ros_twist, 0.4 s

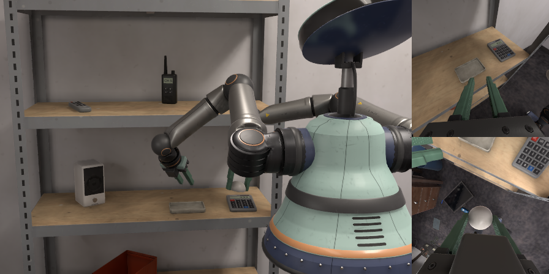R 415 184 152, -6 20 -98, 34 -92 -20, 56. L 507 345 148, 62 -37 -70, -48 -88 4, 28. Camera -1045 480 619, 97 -13 -20, -13 -99 1

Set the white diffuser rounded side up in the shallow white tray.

right_twist: {linear: {x: 0.000, y: 0.000, z: 0.000}, angular: {x: 0.00, y: 0.00, z: 0.00}}
right_gripper: {position: 0.054}
left_twist: {linear: {x: 0.130, y: 0.073, z: -0.057}, angular: {x: -0.04, y: -0.18, z: 0.68}}
left_gripper: {position: 0.028}
